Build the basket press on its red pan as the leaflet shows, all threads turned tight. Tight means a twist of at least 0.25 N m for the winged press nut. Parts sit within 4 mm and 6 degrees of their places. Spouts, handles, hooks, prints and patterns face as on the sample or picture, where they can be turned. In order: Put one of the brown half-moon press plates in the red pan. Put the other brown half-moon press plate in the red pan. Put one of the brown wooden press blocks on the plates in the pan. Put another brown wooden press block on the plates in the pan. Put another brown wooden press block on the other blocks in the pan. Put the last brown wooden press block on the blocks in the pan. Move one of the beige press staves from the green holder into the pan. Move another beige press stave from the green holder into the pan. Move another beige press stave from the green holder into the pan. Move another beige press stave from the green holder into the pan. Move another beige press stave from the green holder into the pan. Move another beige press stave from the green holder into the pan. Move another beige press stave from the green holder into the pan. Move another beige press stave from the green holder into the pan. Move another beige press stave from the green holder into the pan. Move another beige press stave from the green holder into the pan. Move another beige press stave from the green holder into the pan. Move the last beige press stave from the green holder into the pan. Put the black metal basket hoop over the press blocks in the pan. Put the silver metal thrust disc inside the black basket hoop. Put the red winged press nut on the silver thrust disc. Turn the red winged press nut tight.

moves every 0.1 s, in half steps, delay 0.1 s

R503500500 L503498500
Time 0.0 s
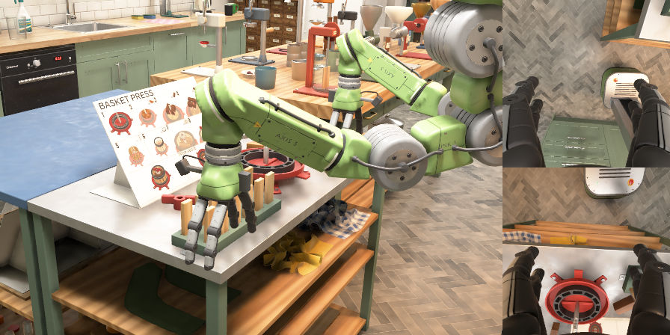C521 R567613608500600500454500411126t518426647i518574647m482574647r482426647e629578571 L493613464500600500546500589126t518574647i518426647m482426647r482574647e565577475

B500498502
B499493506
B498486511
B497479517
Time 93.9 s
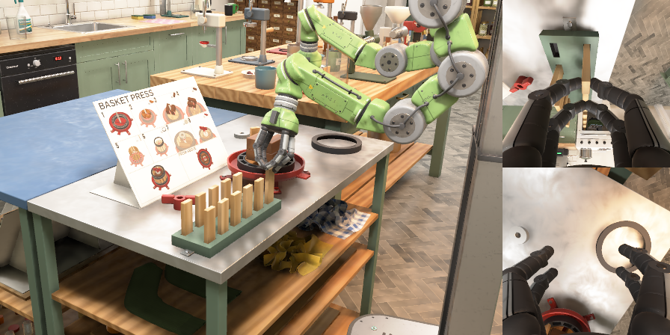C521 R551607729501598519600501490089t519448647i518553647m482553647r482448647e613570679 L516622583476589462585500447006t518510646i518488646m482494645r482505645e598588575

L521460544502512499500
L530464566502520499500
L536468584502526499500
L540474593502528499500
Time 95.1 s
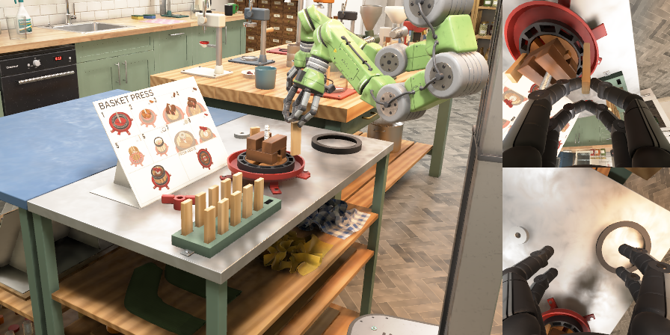C521 R552607730501598519600501490089t519448647i518553647m482553647r482448647e613570679 L536605637462591482543500410006t518510646i518488646m482494645r482505645e596579589

L492498592502536499500
L466506581501538502500
L444514568502536503500
L428522550502534503500
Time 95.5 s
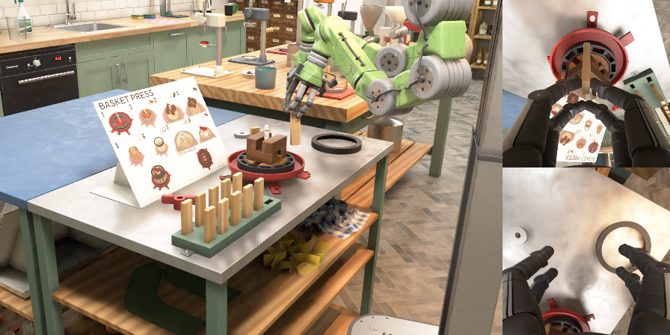C521 R552607730501598519600501490089t519448647i518553647m482553647r482448647e613570679 L532606656458591492519499402006t518510646i518488646m482494645r482505645e590580600

L421526536500532504500
L432524519502524506500
L452518507503516505500
L476508499
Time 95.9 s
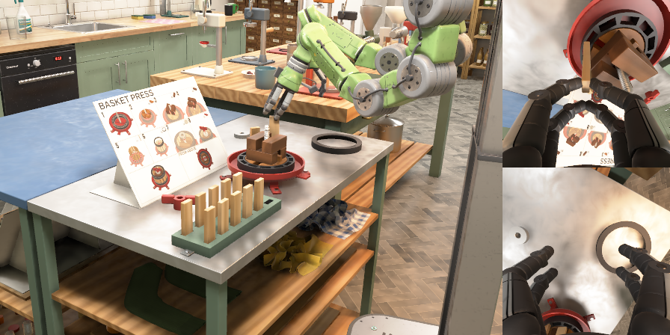C521 R551607730501598519600501490089t519448647i518553647m482553647r482448647e613570679 L517611664455589500499499400006t518510646i518488646m482494645r482505645e585582604

hold
hold
hold
hold
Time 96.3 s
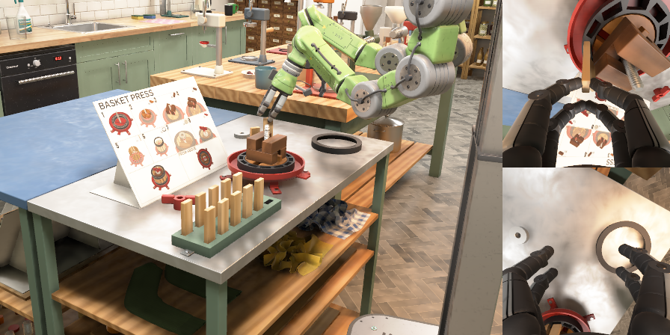C521 R552607730501598519600501490089t519448647i518553647m482553647r482448647e613570679 L515611664455589502497500400006t518510646i518488646m482494645r482505645e585582603

hold
hold
L500498496500502500500
Le501480497
L501498497500500500500
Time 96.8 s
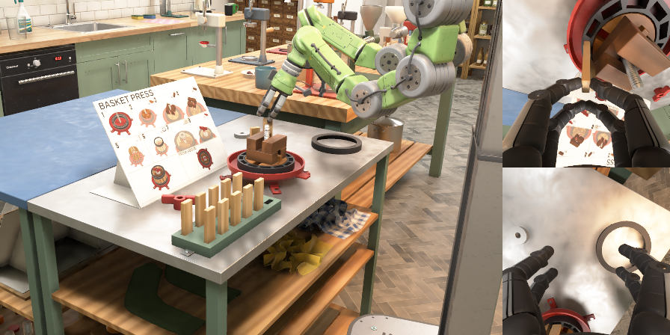C521 R552607730501598519600501490089t519448647i518553647m482553647r482448647e613570679 L515612664455589502496500400006t518510646i518488646m482494645r482505645e584582603

hold
hold
L501502497500500504500
L502506496502500506500
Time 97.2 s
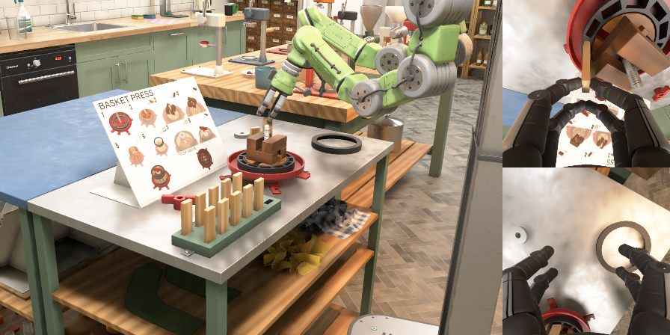C521 R552607730501598519600501490089t519448647i518553647m482553647r482448647e613570679 L515611664454589502496500400006t518510646i518488646m482494645r482505645e585581603

L502508496
L501508497
L501516497
L501524497
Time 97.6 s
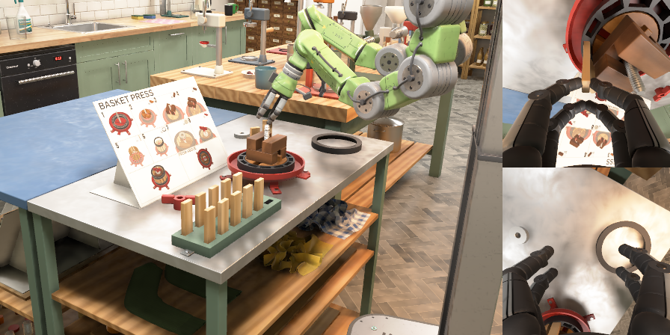C521 R552607730501598519600501490089t519448647i518553647m482553647r482448647e613570679 L515614664452588502496500400006t518510646i518488646m482494645r482505645e586583602

L502524499
L503518498
L502508496
L502502496
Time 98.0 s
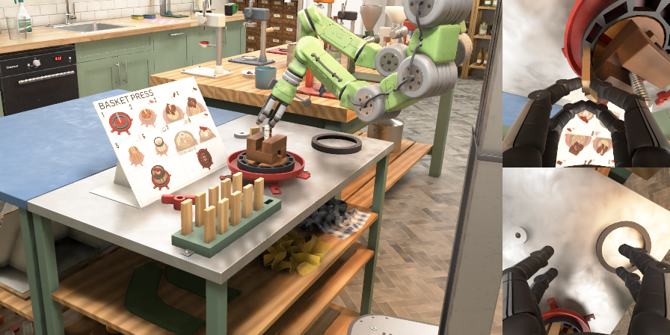C521 R551607730501598519600501490089t519448647i518553647m482553647r482448647e613570679 L515619664452588502496500400006t518510646i518488646m482494645r482505645e586585601

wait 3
L502500499t500488494i500519491m500516491r500483491
L500502500t500496499i500507498m500506498r500494498
Lt500501500i500499500m500499500r500501500
L501498497t500501500m500499500r500501500
